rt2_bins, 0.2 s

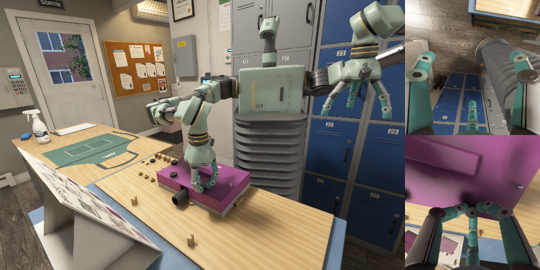R 519 -223 91, 0 0 -100, 65 76 -1, 19, tips 0 -18 147, 16 7 146, -13 9 146. L 344 225 287, 0 0 -100, 21 -98 0, 142, tips 0 82 147, 71 -41 147, -71 -41 147. Base. Camera 1006 -73 445, -91 -25 -34, -24 97 -7

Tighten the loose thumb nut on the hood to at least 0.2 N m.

0 128 128 129 128 128 128 247 128 116 135 146 133 140 119 143 138 128 128 128 128 128 128 0 128 128 128 128 128 128 128 128 128 128 128 128
